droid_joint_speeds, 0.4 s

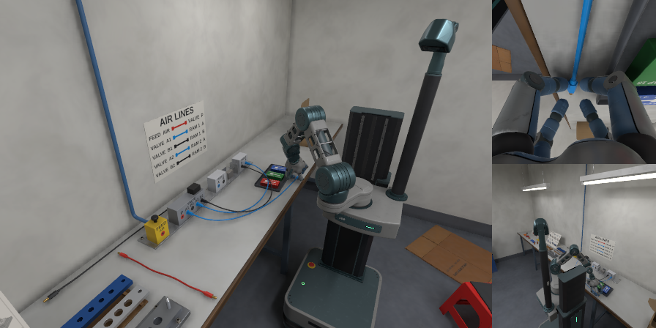R joints 23 103 39 111 27 7 -1, -175 -342 27, -56 -1 -83, -57 -72 40, 33, tips 0 -25 157, 26 0 157, 0 27 157, -26 0 158. Torso joints 553. Base. Camera 1150 93 822, -76 -45 -47, -51 86 -1

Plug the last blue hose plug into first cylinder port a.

[0.00, 0.00, 0.00, 0.00, 0.00, 0.00, 0.00, 0.87, 0.000, 0.023, -0.001, -0.021, 0.000, -0.002, 0.000, -0.016, 0.000, 0.022, 0.000, -0.001, 0.000, 0.000, 0.000, 0.000]
